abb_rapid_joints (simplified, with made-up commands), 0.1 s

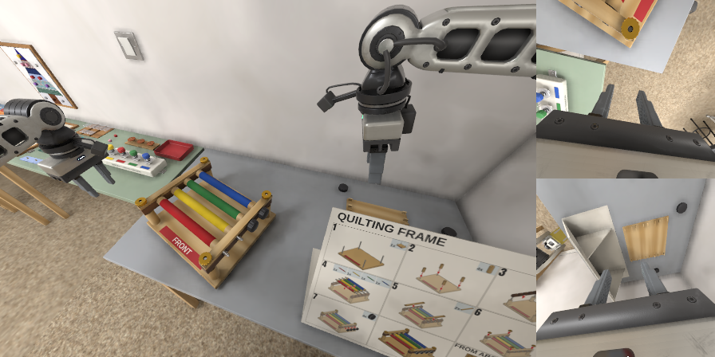R joints 113 41 -103 107 -75 103 -8, 397 -207 317, -9 -26 -96, 95 -32 -1, 52. L joints 59 62 -53 73 74 -94 -102, 476 463 175, 0 0 -100, -95 31 0, 40. Torso joints 465. Base. Head 0 45. Camera 121 0 561, 71 0 -71, 0 -100 0
T_ROB_R: MoveAbsJ [112.9,40.9,-103.5,106.9,-74.9,102.8,-8.1], v10, fine, tool0;
T_ROB_R: g_MoveTo 52.5;
T_ROB_L: MoveAbsJ [59.0,61.7,-53.4,73.4,73.9,-94.3,-101.6], v10, fine, tool0;
T_ROB_L: g_MoveTo 40.1;
Set_torso [465.2];
Set_base [0.0,0.0,0.0];
Set_head [-0.1,45.0];

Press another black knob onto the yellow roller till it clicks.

T_ROB_R: MoveAbsJ [117.1,47.5,-110.1,106.4,-77.7,104.0,-16.9], v400, fine, tool0;
T_ROB_L: MoveAbsJ [59.0,61.7,-53.4,73.5,73.8,-94.4,-101.6], v10, fine, tool0;
Set_base [0.1,-0.1,0.0];
